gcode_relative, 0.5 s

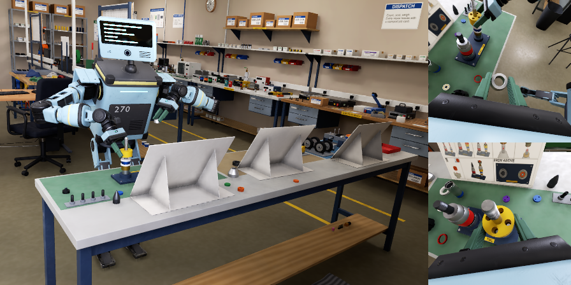R 605 -237 949, 62 31 -72, 45 -89 0, 57. L 416 22 1061, 12 -67 -73, -98 -17 0, 34. Base. Camera 2079 -867 1438, -77 59 -25, 59 80 9

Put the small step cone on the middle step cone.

T1 G91 G1 X0.5 Y0.0 Z-4.2 A0.0 B0.0 C0.0 S72.3
T2 G91 G1 X0.0 Y0.0 Z0.0 A0.0 B0.0 C0.0 S0.0
